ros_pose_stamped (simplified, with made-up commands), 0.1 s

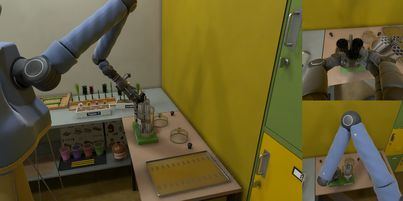R 543 -591 1021, 10 -67 -73, -99 -15 0, 39, tips 0 -32 177, 15 31 178, -15 30 178. Base. Camera -865 -853 1603, 91 10 -39, 11 -99 -2
pose: {position: {x: 0.5430, y: -0.5914, z: 1.0214}, orientation: {x: 0.708, y: -0.605, z: 0.276, w: 0.238}}
gripper: {position: 0.0394}
thumb: {thumb_x: 0.0000, thumb_y: -0.0317, thumb_z: 0.1770}
index: {index_x: 0.0152, index_y: 0.0307, index_z: 0.1783}
middle: {middle_x: -0.0152, middle_y: 0.0297, middle_z: 0.1780}
base: {forward: 0.0000, left: 0.0000, turn_left: 0.000}

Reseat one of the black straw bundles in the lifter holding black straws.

pose: {position: {x: 0.5429, y: -0.5911, z: 1.0214}, orientation: {x: 0.708, y: -0.605, z: 0.276, w: 0.238}}
gripper: {position: 0.0296}
thumb: {thumb_x: 0.0000, thumb_y: -0.0262, thumb_z: 0.1770}
index: {index_x: 0.0152, index_y: 0.0227, index_z: 0.1783}
middle: {middle_x: -0.0152, middle_y: 0.0227, middle_z: 0.1780}
base: {forward: 0.0001, left: -0.0001, turn_left: 0.000}
